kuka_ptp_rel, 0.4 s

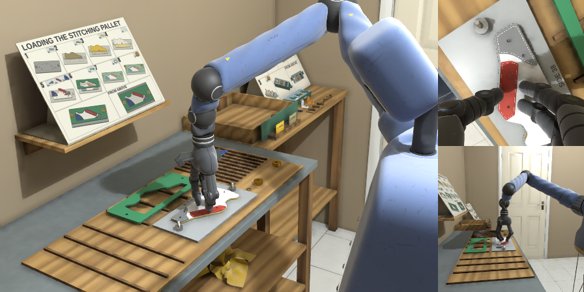R joints 128 40 -128 118 -66 20 -163, 681 -242 58, 0 1 -100, 82 -57 0, 21, tips 0 -23 176, 15 21 178, -15 21 178. Torso joints 476. Base. Camera -132 906 826, 51 -77 -39, -84 -54 -3

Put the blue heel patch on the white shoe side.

PTP_REL {A1 0.72, A2 2.81, A3 -0.06, A4 -4.78, A5 -3.84, A6 1.94, A7 20.43}
GRIP(45.0)
SET_thumb({thumb_x 0.0, thumb_y -12.1, thumb_z 0.2})
SET_index({index_x 0.0, index_y 11.8, index_z 0.1})
SET_middle({middle_x 0.0, middle_y 11.9, middle_z -0.7})
